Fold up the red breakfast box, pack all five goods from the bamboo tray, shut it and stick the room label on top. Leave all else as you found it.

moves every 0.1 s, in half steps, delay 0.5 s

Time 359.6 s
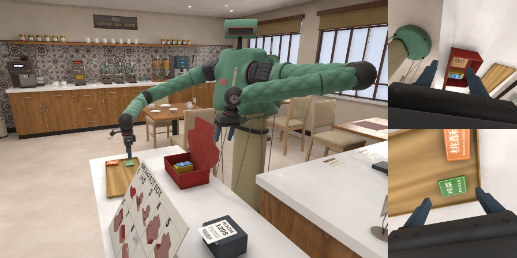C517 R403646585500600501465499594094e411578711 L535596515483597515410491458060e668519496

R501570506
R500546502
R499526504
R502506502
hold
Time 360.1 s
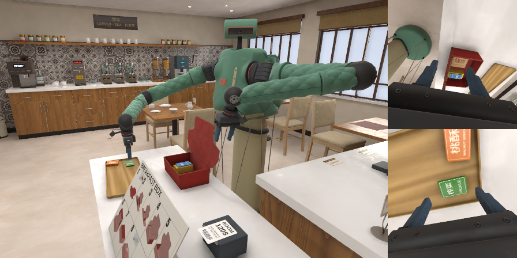C517 R403649585500600500466500594094e411579711 L535596515483597515410491458060e668518496

R502496502500500502495
hold
R500498502498500500495
R500498502498500500495
R499496504500500500500
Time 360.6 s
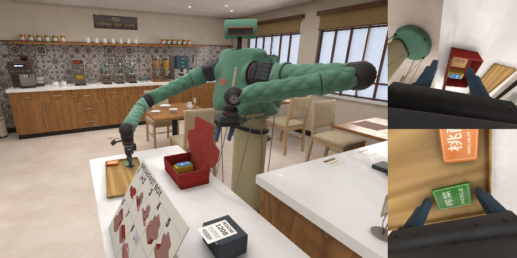C517 R404661585500600500466500594094e413584711 L535596515483597515409491458060e668519496

R501496504500500500495
hold
R502498502
hold
hold
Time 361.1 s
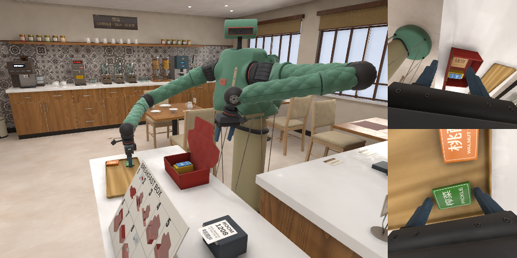C517 R404660585500600499466501594089e413584711 L535596515483597515410491458060e668518496

R500498502500500500495
hold
R502496502500500500495
R501496504
hold
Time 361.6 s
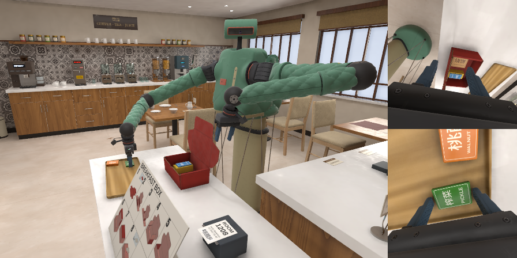C517 R404660585500600500466500594084e413584711 L535596515483597515410491458060e668519496

R500498502500500500497
R500498502500500500495
R500498502500500500495
hold
R502498502500500500495
hold
R502498502500500500495
